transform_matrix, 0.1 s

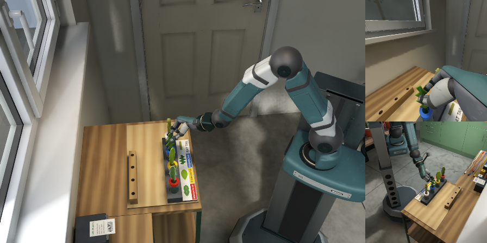R 217 -544 174, 64 -38 -67, -55 -83 -5, 0, tips 15 37 124, 17 52 125, 6 44 65. Base. Camera 1089 18 1358, -60 -35 -72, -50 87 0
matrix: 0.542 -0.550 0.635 0.217 -0.405 -0.833 -0.377 -0.544 0.737 -0.053 -0.674 0.174; gripper: 0.000; thumb: 0.015 0.037 0.124; index: 0.017 0.052 0.125; middle: 0.006 0.044 0.065
base: 0.000 0.000 0.000

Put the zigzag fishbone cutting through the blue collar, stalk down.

matrix: 0.542 -0.553 0.633 0.217 -0.406 -0.832 -0.378 -0.544 0.736 -0.052 -0.675 0.174; gripper: 0.007; thumb: 0.015 0.028 0.124; index: 0.015 0.063 0.125; middle: 0.006 0.044 0.067
